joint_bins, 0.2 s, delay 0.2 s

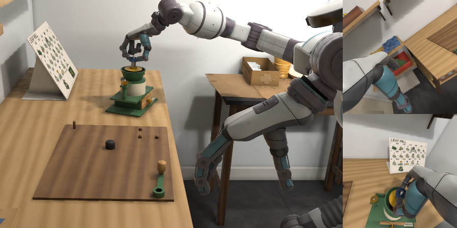R joints 118 76 -67 103 67 -75 67, 784 -498 199, 15 25 -96, 83 -56 -2, 18, tips 25 32 133, 25 84 135, 9 56 78. L joints 37 75 43 112 81 -100 12, 546 602 289, 0 0 -100, -100 0 0, 119, tips 21 13 152, 30 -130 154, 6 -130 154. Torso joints 284. Base. Camera 714 1248 665, -5 -93 -37, -100 4 5

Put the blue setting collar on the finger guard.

125 128 127 130 124 129 136 6 128 128 128 128 128 128 128 128 128 128 128 128 128 128 128 128 255 128 128 128 128 128 128 128 128 128 128 128 128 128
